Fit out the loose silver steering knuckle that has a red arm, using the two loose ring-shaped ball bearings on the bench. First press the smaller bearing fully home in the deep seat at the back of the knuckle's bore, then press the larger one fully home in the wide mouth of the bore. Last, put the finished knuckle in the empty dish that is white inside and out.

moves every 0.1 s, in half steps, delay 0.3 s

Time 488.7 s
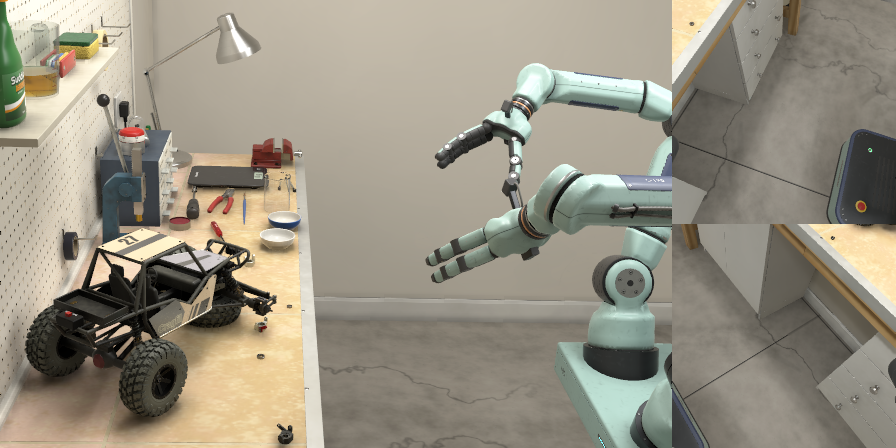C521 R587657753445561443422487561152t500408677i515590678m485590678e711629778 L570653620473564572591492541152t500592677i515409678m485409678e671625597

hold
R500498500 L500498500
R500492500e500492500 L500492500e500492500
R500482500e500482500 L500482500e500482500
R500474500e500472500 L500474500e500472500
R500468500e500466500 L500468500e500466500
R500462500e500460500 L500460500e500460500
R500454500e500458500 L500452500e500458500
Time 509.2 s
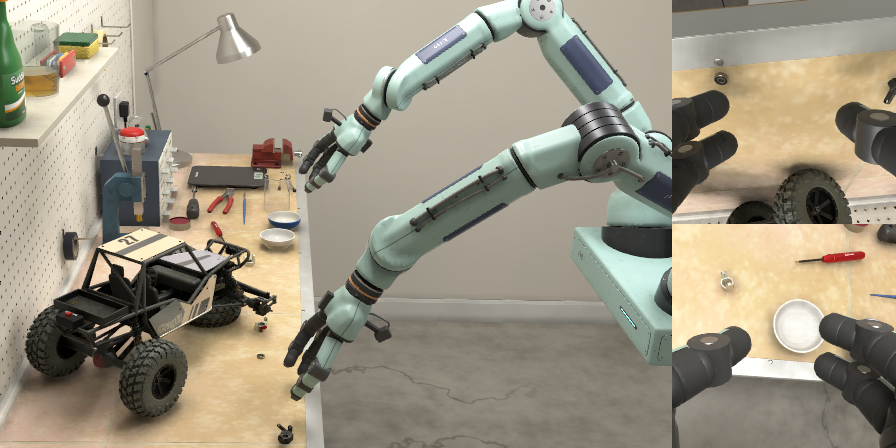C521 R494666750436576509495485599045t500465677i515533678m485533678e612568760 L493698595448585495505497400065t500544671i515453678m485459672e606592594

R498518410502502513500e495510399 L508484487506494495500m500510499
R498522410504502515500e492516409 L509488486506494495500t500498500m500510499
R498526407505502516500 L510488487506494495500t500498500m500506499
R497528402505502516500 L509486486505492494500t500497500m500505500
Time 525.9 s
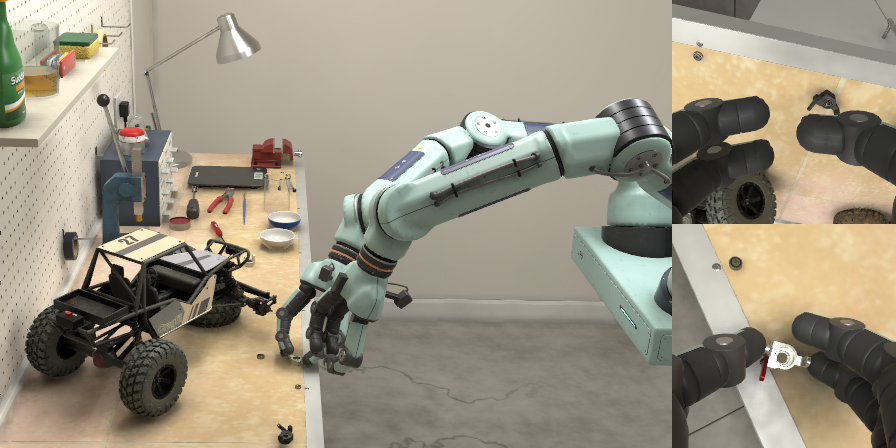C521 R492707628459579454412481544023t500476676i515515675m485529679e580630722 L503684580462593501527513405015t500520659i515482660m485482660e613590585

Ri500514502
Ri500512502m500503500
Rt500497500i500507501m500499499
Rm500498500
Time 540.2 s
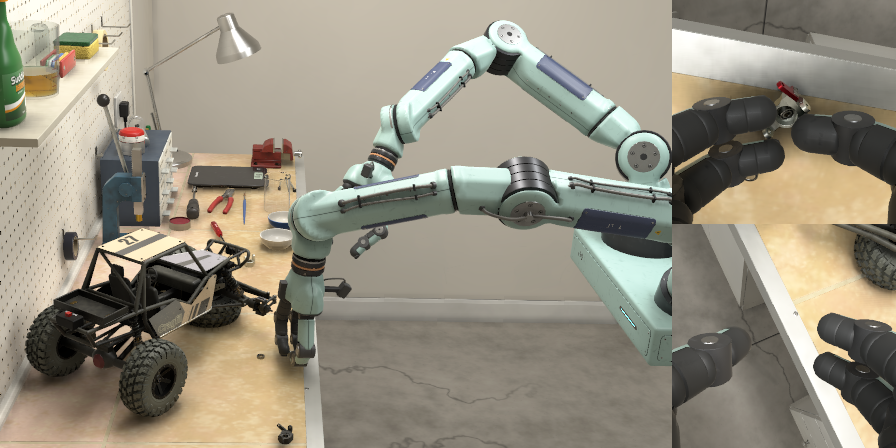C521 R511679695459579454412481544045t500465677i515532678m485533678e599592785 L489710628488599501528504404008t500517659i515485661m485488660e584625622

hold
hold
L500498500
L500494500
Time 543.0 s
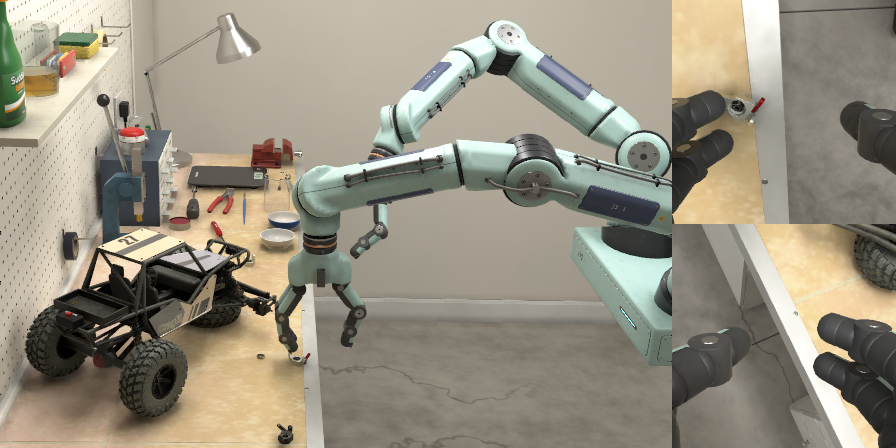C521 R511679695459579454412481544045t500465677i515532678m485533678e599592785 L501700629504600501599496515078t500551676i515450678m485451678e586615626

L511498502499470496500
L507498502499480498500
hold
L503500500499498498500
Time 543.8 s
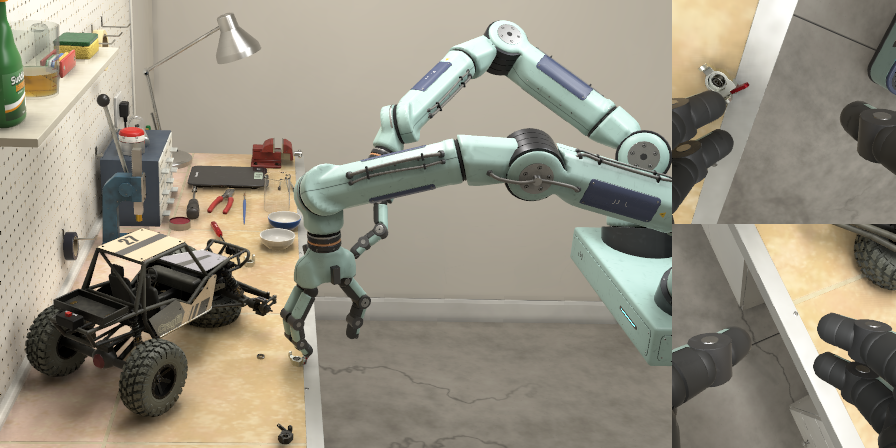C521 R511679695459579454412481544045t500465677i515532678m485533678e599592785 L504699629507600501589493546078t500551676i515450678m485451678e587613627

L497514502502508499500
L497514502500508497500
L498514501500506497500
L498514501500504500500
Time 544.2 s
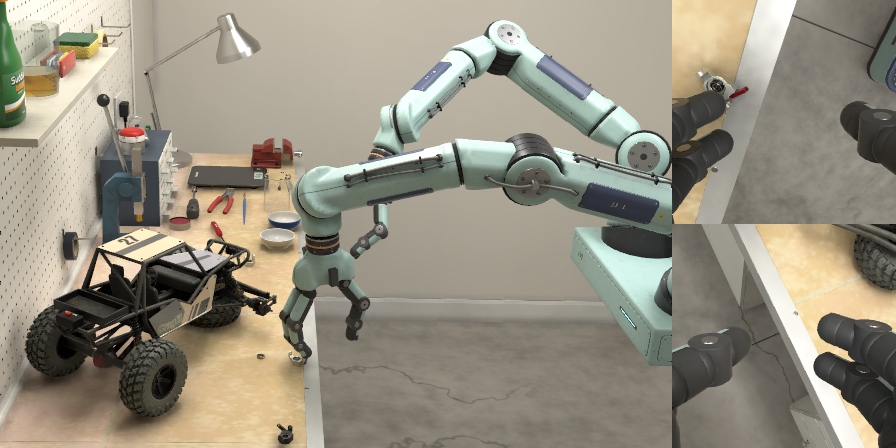C521 R511679695459579454412481544045t500465677i515532678m485533678e599592785 L504701629509600502591492542078t500551676i515450678m485451678e586616627

L500510500
L500506500
L500502500
hold
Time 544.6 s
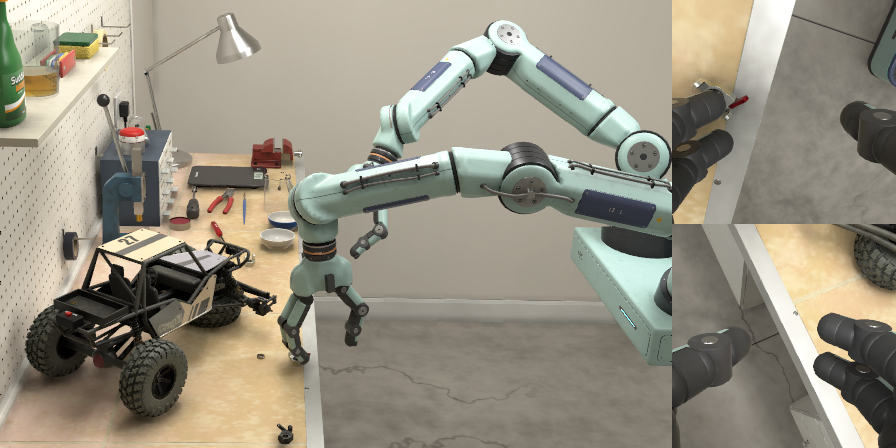C521 R511679695459579454412481544045t500465677i515532678m485533678e599592785 L504704630509600501592491539078t500551676i515450678m485451678e585619628

hold
L500500500
L500506500
L500512500
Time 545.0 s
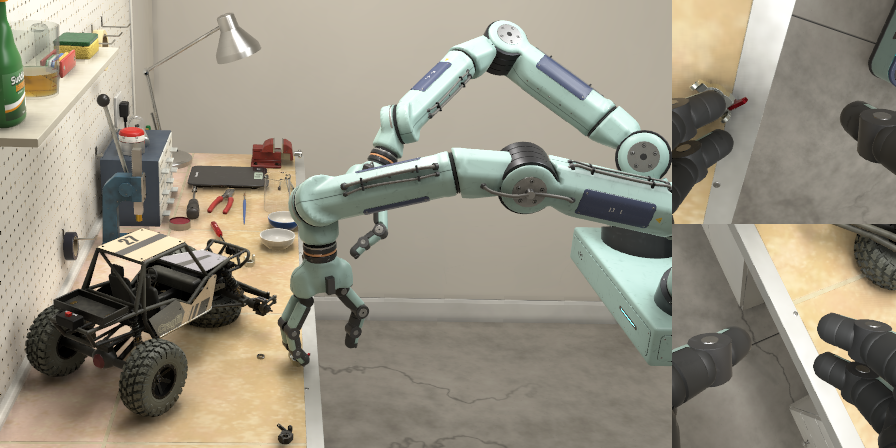C521 R511679695459579454412481544045t500465677i515532678m485533678e599592785 L504704630509600501591491539078t500551676i515450678m485451678e585619627

L500514500
L502518499
L503522500
L506526501
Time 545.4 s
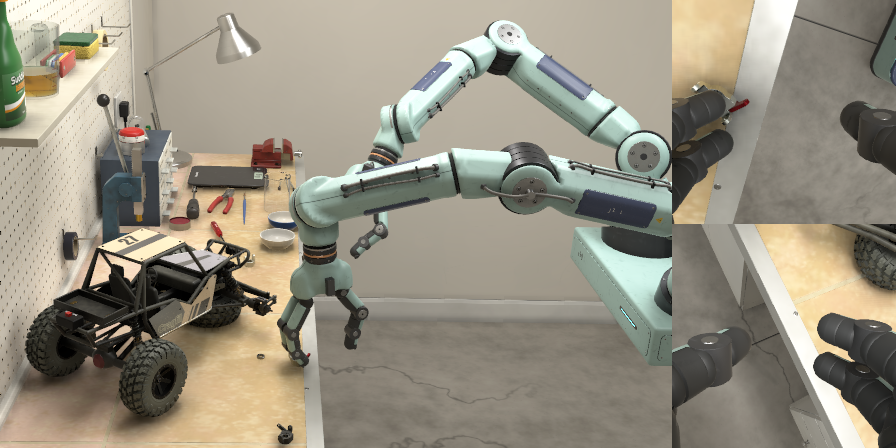C521 R511679695459579454412481544045t500465677i515532678m485533678e599592785 L503705630508600501592492539078t500551676i515451678m485451678e585620627

L506528501
L506532501i500497502
L508536501i500495502
L510542503i500494503
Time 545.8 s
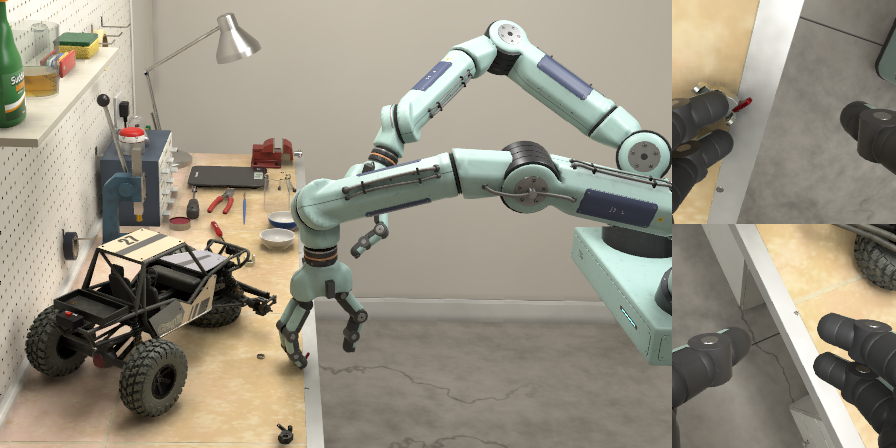C521 R512679695459579454412481544045t500465677i515532678m485533678e599592785 L502706629506600501592494540076t500551676i515454676m485451678e585619627

L511546504i500492504
L513548508i500490505
L515550506i500488505
L515552506i500486505
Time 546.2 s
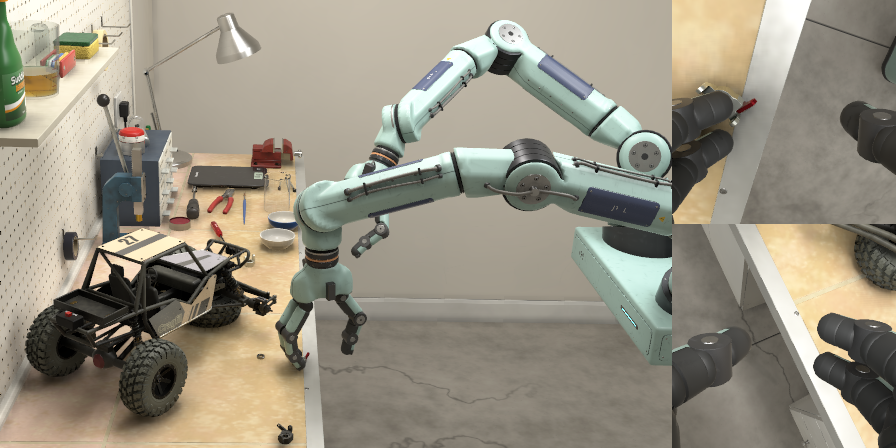C521 R512679695459579454412480544045t500465677i515532678m485533678e599592785 L502707629503600501592497540075t500551676i515457675m485451678e585618626

L512554503i500484505
L513556500i500483506
L513556500i500480506
L514558502i500477506
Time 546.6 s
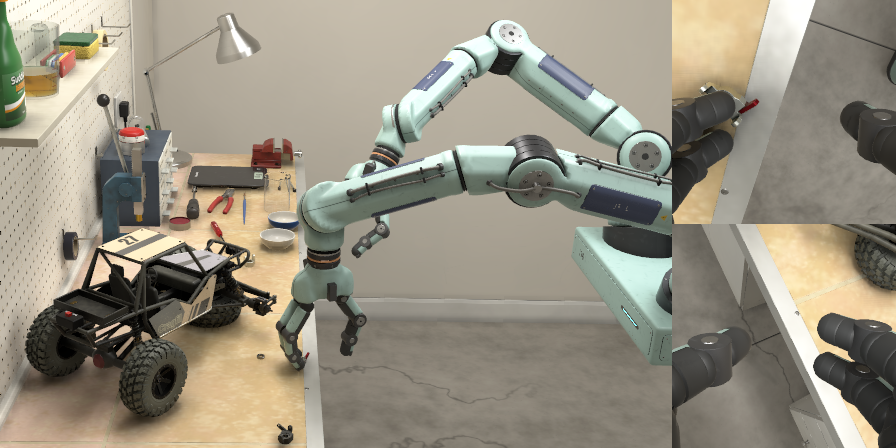C521 R512679695459579454412480544045t500465677i515532678m485533678e599592785 L501707629501600501591499541074t500551676i515459675m485451678e586616626

L518558507i500474506
L520560510i500472505
L520560510i500471505
Li500472504
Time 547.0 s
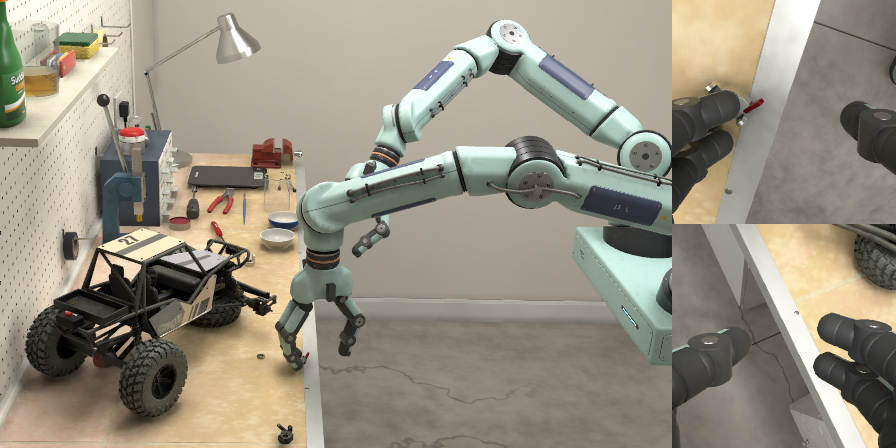C521 R512679695459579454412480544045t500465677i515532678m485533678e599592785 L501707629500600501591499541073t500551676i515460676m485451678e586616626

L514560502i500472503
L512558499i500471503
L512558499i500470503
L512560499502504479500i500469503
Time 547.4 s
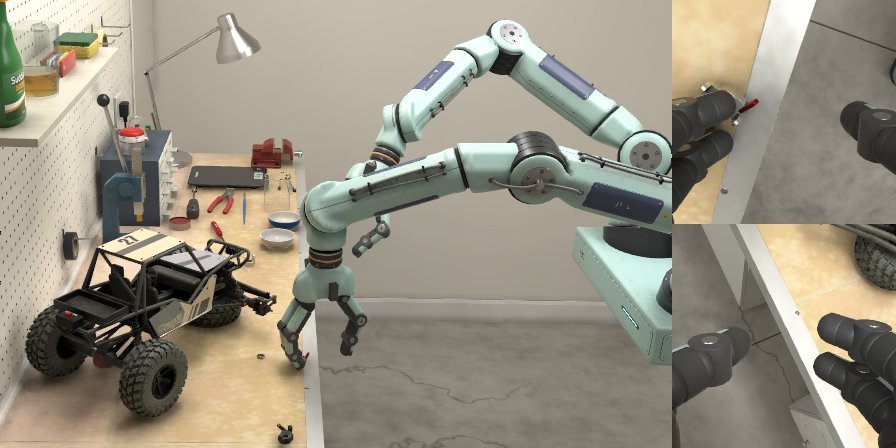C521 R512679695459579454412480544045t500465677i515532678m485533678e599592785 L502707629500600501591500541074t500551676i515458677m485451678e586615625

L514560502i500468502
L514558505i500467502
Li500466502
L516558501i500470502
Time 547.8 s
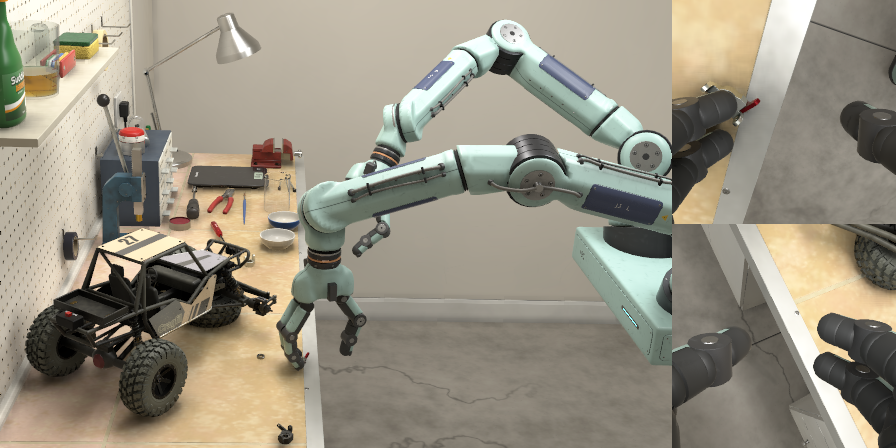C521 R512679695459578454412480544045t500465677i515532678m485533678e599592785 L501707629500600501591499540074t500551676i515458677m485451678e586616625

hold
L521556492i500484502
L518556487i500496503
Li500506504
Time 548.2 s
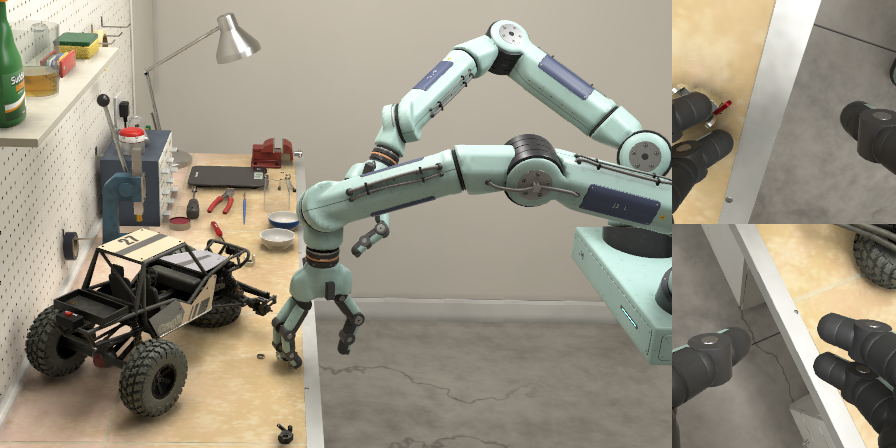C521 R512679696459579454412480544045t500465677i515532678m485533678e600592785 L501707631500600502592499540087t500551676i515433676m485451678e586616626

Li500513505
Li500519506
Li500524506
Li500529505
Li500533505
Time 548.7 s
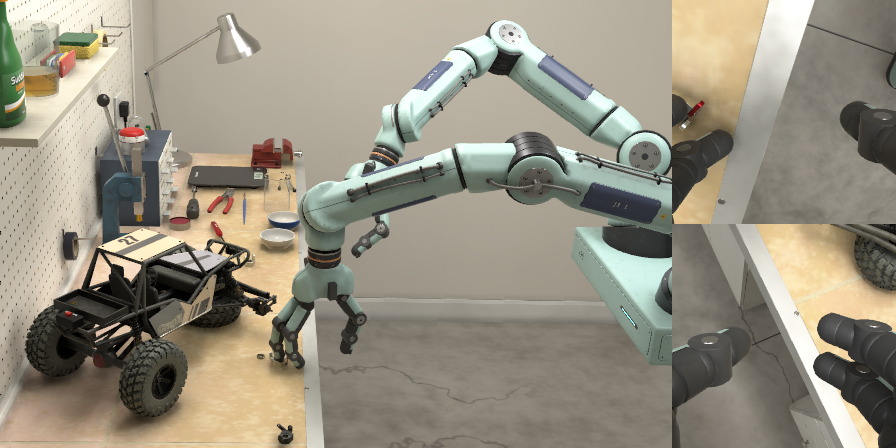C521 R512679695459579453412481544045t500465677i515532678m485533678e599592785 L501707631500600502592499540090t500551676i515426676m485451678e586615626

Li500538504
Li500542503
Li500546502
Li500550500
Li500552498
Li500546496
Li500537496
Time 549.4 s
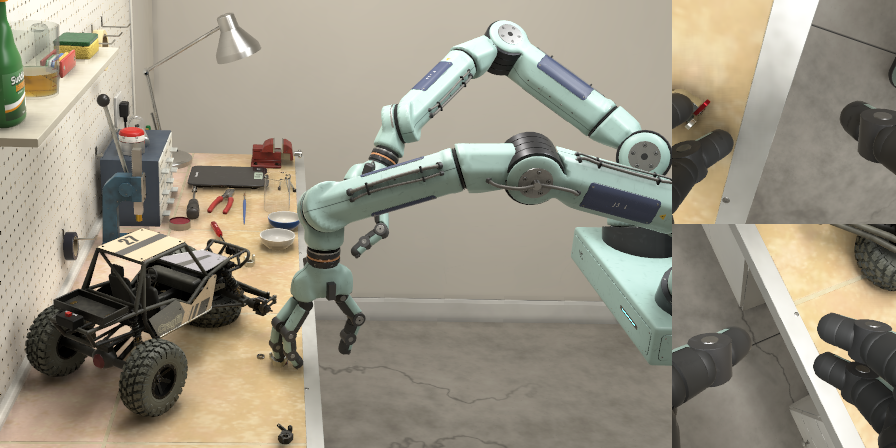C521 R512679695459579453412481544045t500465677i515532678m485533678e599592785 L501707630500600502591499541084t500551676i515438678m485451678e586615626

L519554498i500523499
L522548503i500504503
Li500495505
L524550502i500489506
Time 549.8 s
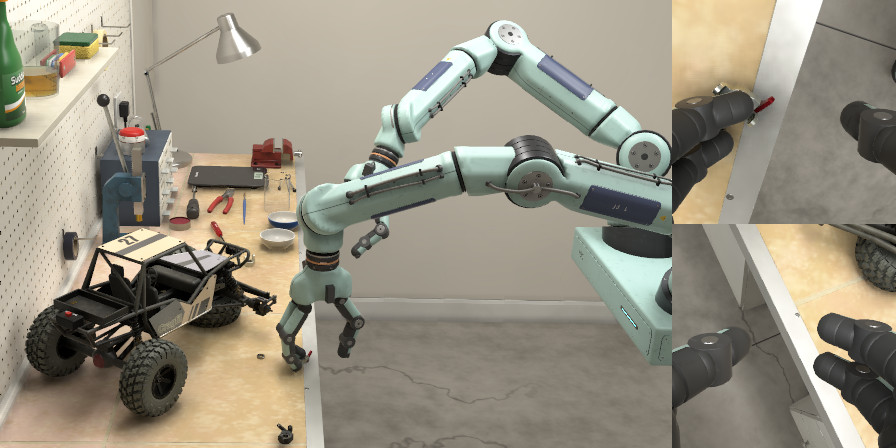C521 R512679695459579453412481544045t500465677i515532678m485533678e599592785 L500708629501600500592499539063t500551676i515480673m485451677e585618626

Li500483507m500500501
Li500478507
Li500473507
Li500468507m500503501
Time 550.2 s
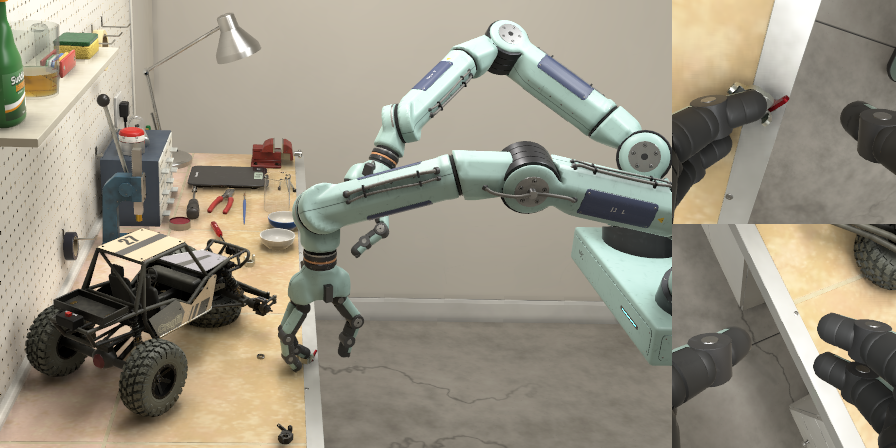C521 R512679695459579454412481544045t500465677i515532678m485533678e599592785 L501708629503600501592497539066t500551676i515478673m485449677e585619627

L517550500i500464507m500504502
L514548499i500459506m500506502
L513546498i500455505
L513544498i500451504m500508501
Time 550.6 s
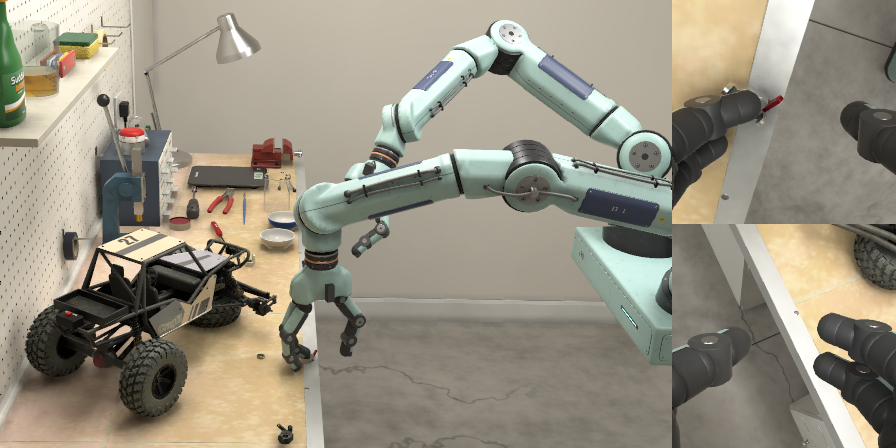C521 R512679695459579454412480544045t500465677i515532678m485533678e599592785 L502708630503600501592497539069t500551676i515474674m485446678e585619627

L515542496i500456503m500507500
L514542495i500463502m500502499
L514542495m500498499
L514540495i500480501
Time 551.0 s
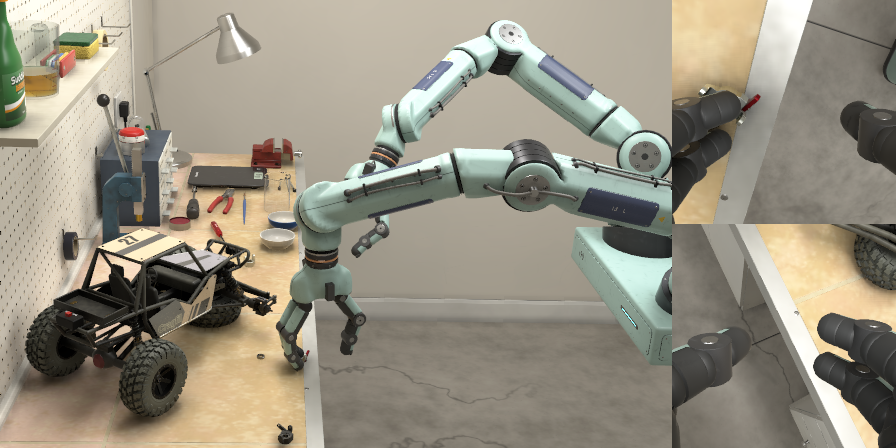C521 R512679695459579454412480544045t500465677i515532678m485533678e599592785 L502707630503600502592497539076t500551676i515454676m485452679e585618627

L515536494i500490502
L515532494i500500503
L517528492i500508504
L517526492i500513504
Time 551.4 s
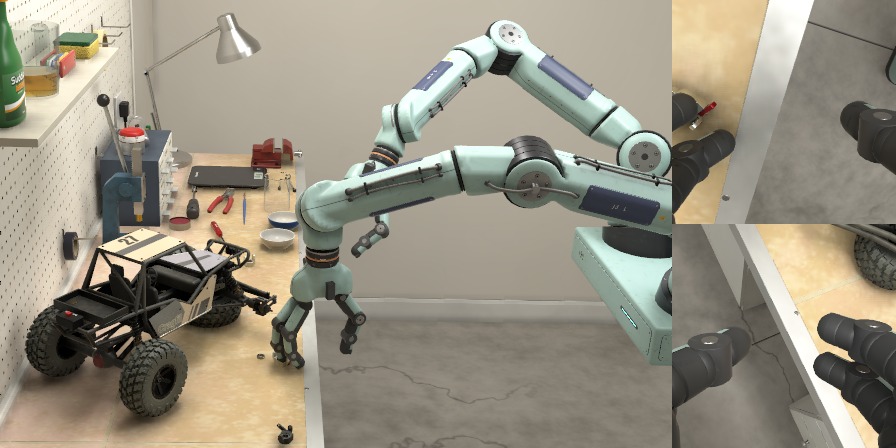C521 R512679695459579453412481544045t500465677i515532678m485533678e599593785 L501707630502600501592498539090t500551676i515427676m485451678e586617626

L515524494i500518504
L516522495i500522503
Li500526503
L518524497i500527502
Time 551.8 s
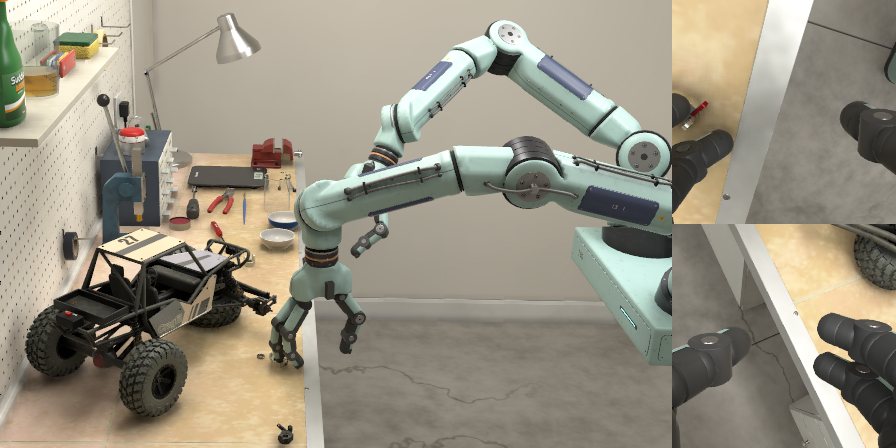C521 R511679695459579454412481544045t500465677i515532678m485533678e599592785 L501707630503600501592497538090t500551676i515427677m485451678e585618627

L516524498i500525501
Li500523500
Li500519499
hold
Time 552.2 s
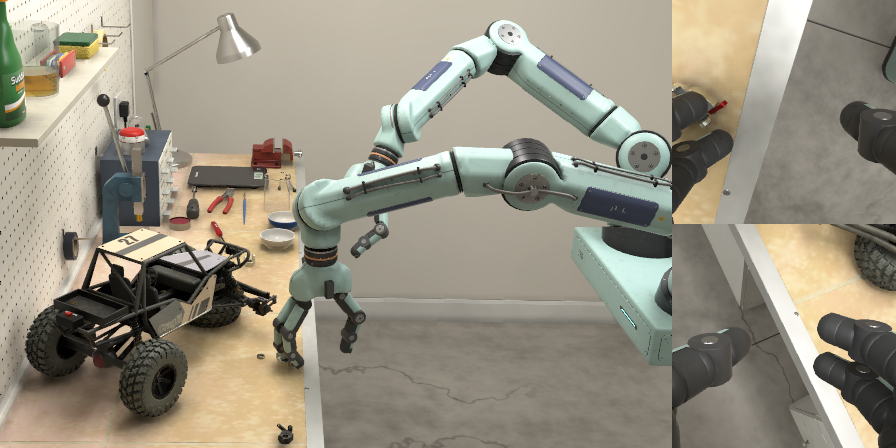C521 R512679695459579453412481544045t500465677i515532678m485533678e599592785 L501706630504600501592496539082t500551676i515443679m485451678e585618627

Li500505501
Li500499502
Li500496502
Li500493503
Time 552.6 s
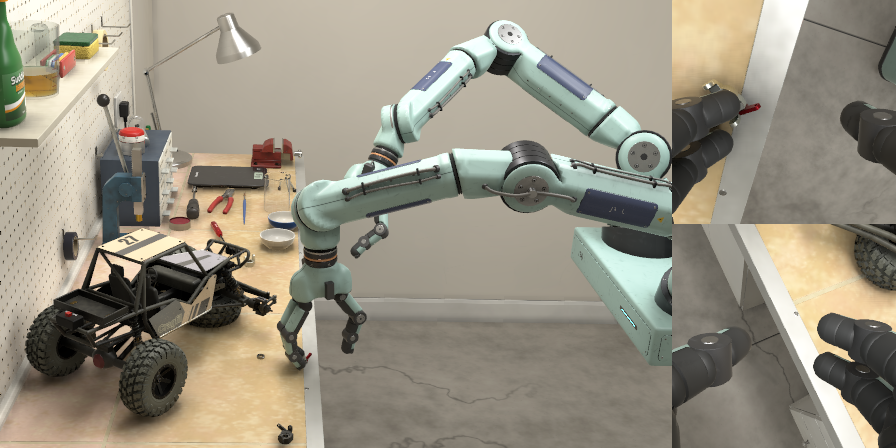C521 R512679695459579454412481544045t500465677i515532678m485533678e599592785 L502707630506600501592494539072t500551676i515463676m485451678e585619627

L510518500i500491503
L509516498i500489503
L507514500i500487503
L507512500i500486503
L506512498i500484502
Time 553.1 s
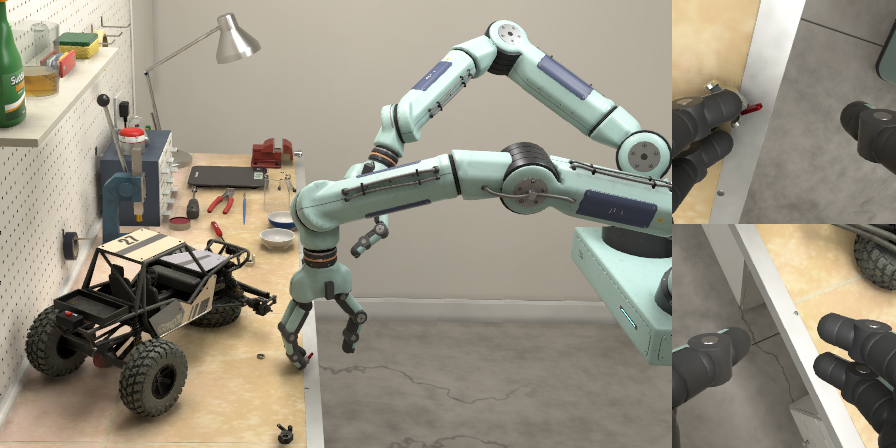C521 R512679695459579454412481544045t500465677i515532678m485533678e599592785 L503706630507600502592493539073t500551676i515461677m485451678e585620627

L506510498i500485502
L506510498i500487501
L504508499
L504508499
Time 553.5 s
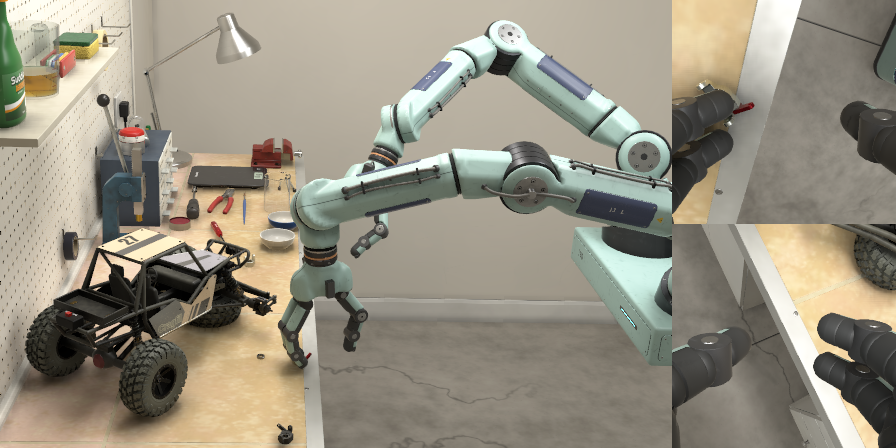C521 R512679695459579454412481544045t500465677i515532678m485533678e599592785 L503706630507600502592493539077t500551676i515453678m485451678e585619627

L504506499i500496500
L504502499i500498500
L504498499i500501500
L504492499i500502500
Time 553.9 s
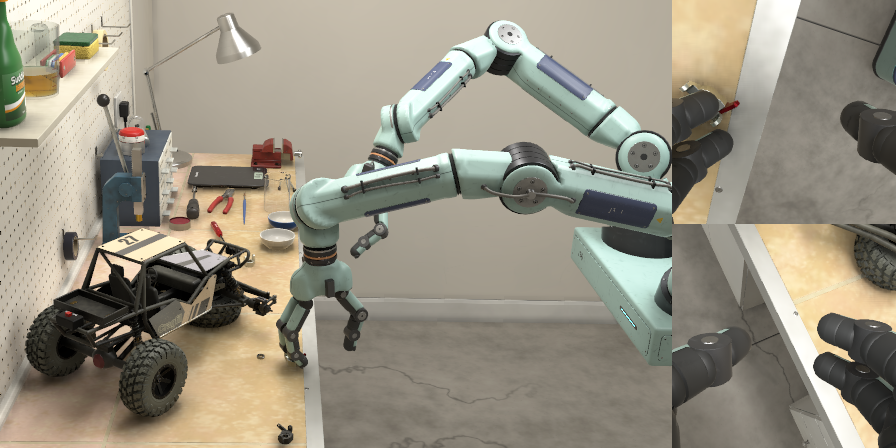C521 R511679695459579454412481544045t500465677i515532678m485533678e599592785 L503705630508600502592492539081t500551676i515445679m485451678e585620627

L503484498i500503500
L504476495i500505500
L504476492i500505499
L504482492
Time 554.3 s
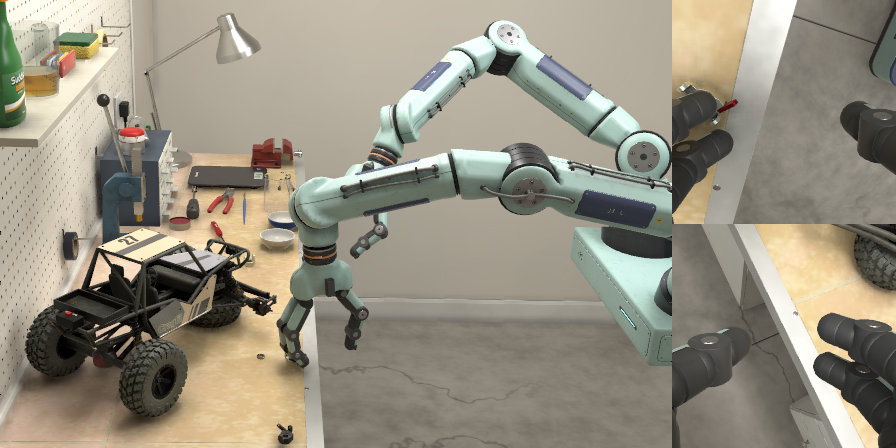C521 R511679695459579454412481544045t500465677i515532678m485533678e599592785 L504704629509600502592491539081t500551676i515445679m485451678e585619627

L502488493
Li500501500
hold
hold
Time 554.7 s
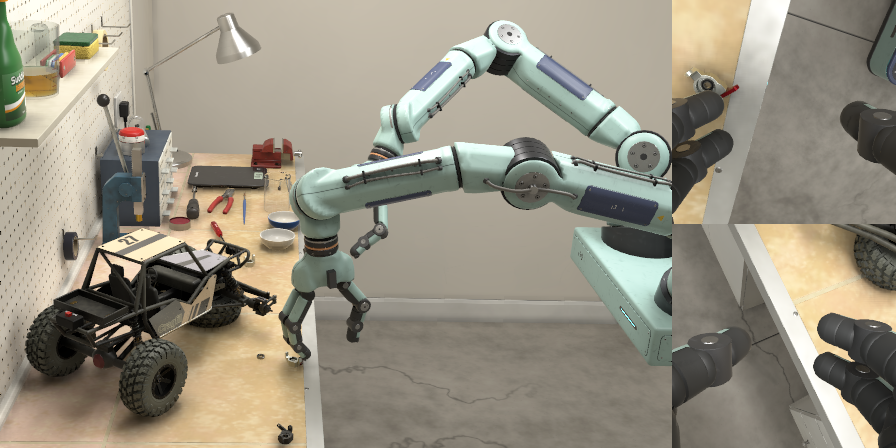C521 R511679695459579454412481544045t500465677i515532678m485533678e599592785 L504700628509600502592491539078t500551676i515450678m485451678e586617627

L499502498501508504500
L496502495500518510500
L493502488498534517500
L488504484496546521500
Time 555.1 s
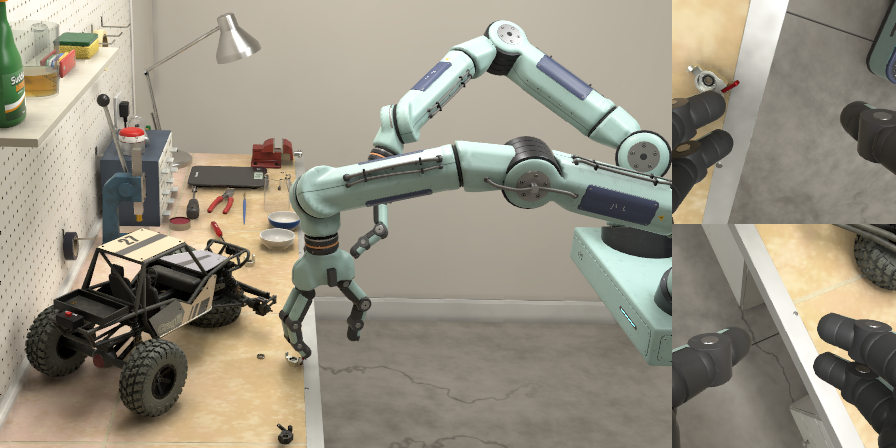C521 R511679695459579454412481544045t500465677i515532678m485533678e599592785 L504699628509600502592491539078t500551676i515450678m485451678e586615626

L484504482495554524500
L478504481492556523500
L476502481490556523500
L474502482487556520500
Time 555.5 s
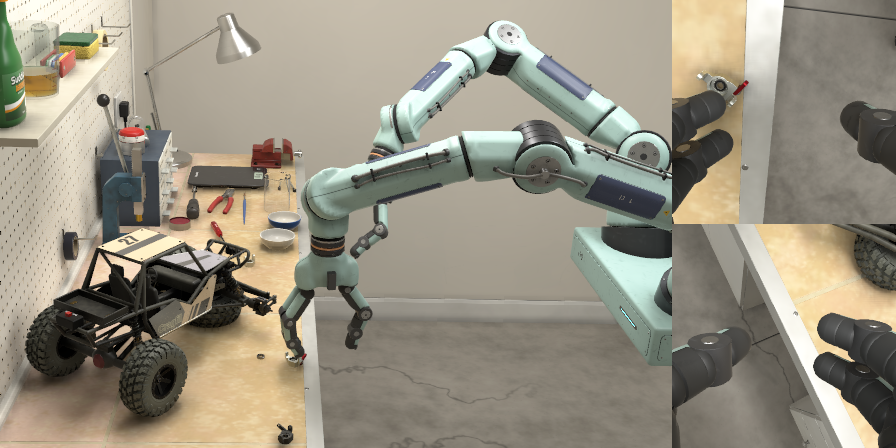C521 R511679695459579454412481544045t500465677i515532678m485533678e599592785 L502700625496600499599504512078t500551676i515450678m485451678e590605621

L471502484486556518500
L468504487483556518500
L464504489482556516500
L463502490479556516500
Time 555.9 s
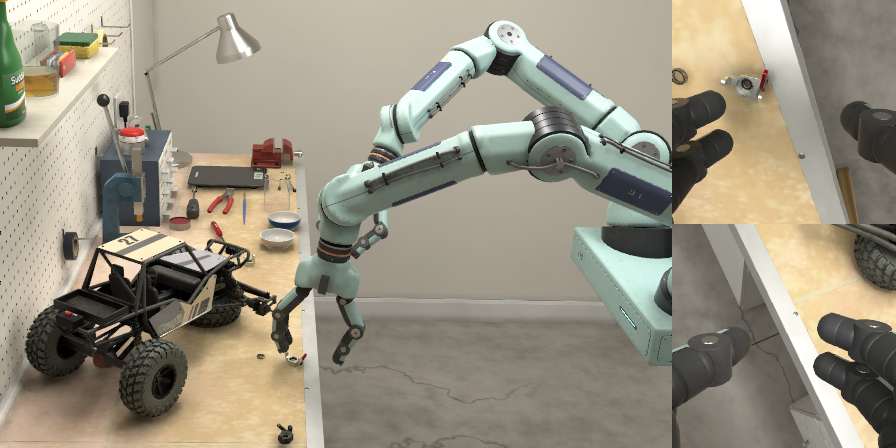C521 R511679695459579454412481544045t500465677i515532678m485533678e599592785 L496701621480598496593518469078t500551676i515451678m485451678e593601616

L462502493476556515500
L465504496475554514500
L463504500475554514500
L461504501472554513500
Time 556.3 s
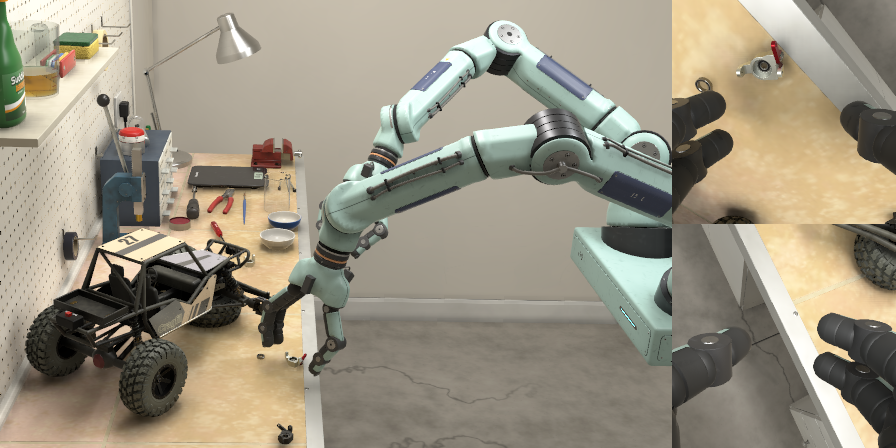C521 R511679695459579454412481544045t500465677i515532678m485533678e599592785 L488701619466594494569520431078t500551676i515451678m485451678e593602614

L462502503471550514500
L465502506471546511500
L473502508479536508500
L482502506485524506500
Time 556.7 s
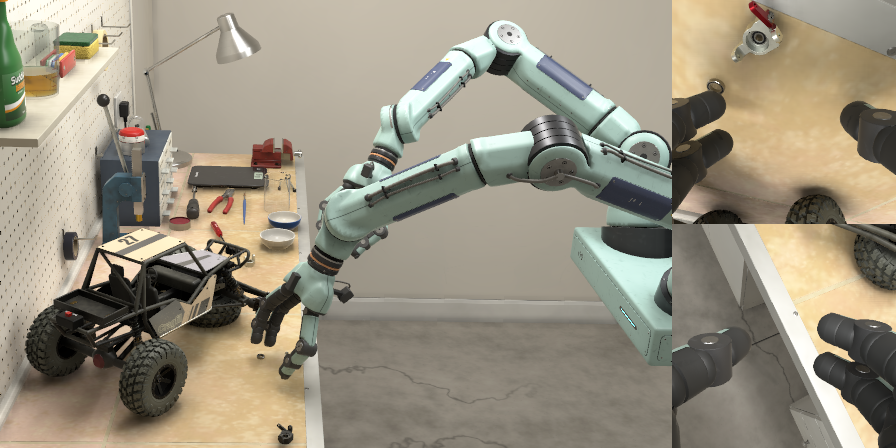C521 R511679695459579454412481544045t500465677i515532678m485533678e599592785 L479702619455589492534508406078t500551676i515451678m485451678e591605614

hold
hold
L500498500500500500500
hold
